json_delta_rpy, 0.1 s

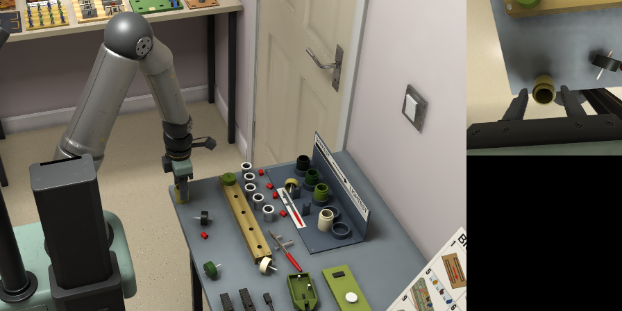R 207 -292 47, 0 0 -100, -100 0 0, 54. Base. Camera -1084 -27 1241, 74 -24 -63, -30 -95 1

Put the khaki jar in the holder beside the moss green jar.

{"arm": {"position": {"x": 0.1, "y": -0.8, "z": -2.4}}}
